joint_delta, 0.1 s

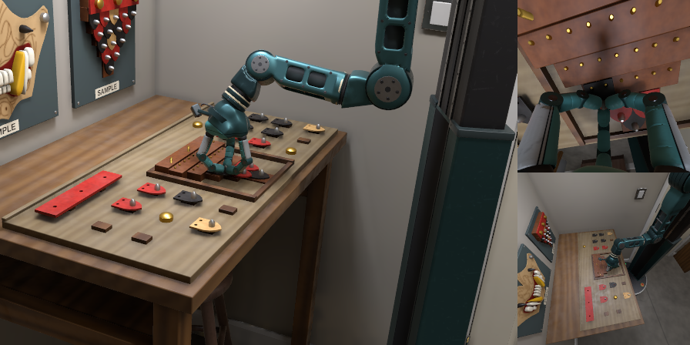R joints 14 -10 107 26 -66 138, 374 -30 30, 0 0 -100, -92 -40 0, 7, tips 0 -12 136, 10 6 136, -10 6 136. Torso joints 811. Base. Camera 329 1295 601, -2 -92 -39, -100 -1 7

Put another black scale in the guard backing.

R500501496500503499505t500497500i503501500m497501500 B500500500
